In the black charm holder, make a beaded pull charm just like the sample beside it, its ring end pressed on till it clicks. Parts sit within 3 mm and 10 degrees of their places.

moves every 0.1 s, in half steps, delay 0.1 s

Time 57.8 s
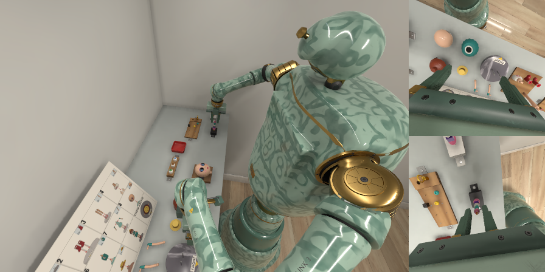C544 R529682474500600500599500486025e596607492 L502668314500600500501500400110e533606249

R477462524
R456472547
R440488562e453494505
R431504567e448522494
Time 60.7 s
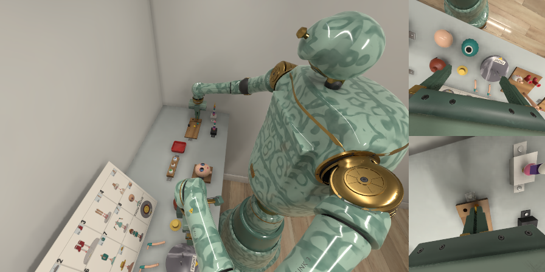C544 R501697501500600500599500486003e568623481 L502668314500600500501500400110e533606249

hold
R502486499
R502468499
R506446493
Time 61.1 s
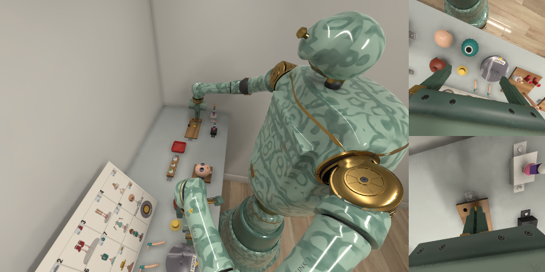C544 R501696501500600500599500486003e569623481 L502668314500600500501500400110e533606249

R516428485
R529424474
R541428461
R550438451e550436534
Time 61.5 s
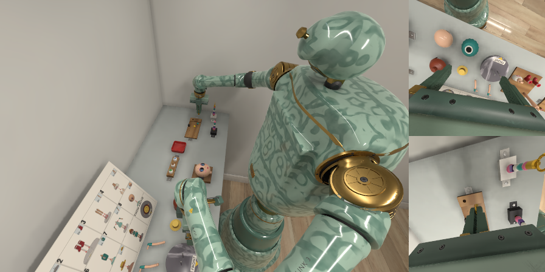C544 R504682498499600501599501486003e575614488 L502668314500600500501500400110e533606249

R556448444e550430530
R560460438e543430524
R561470436e544454513
R559482437e548490501
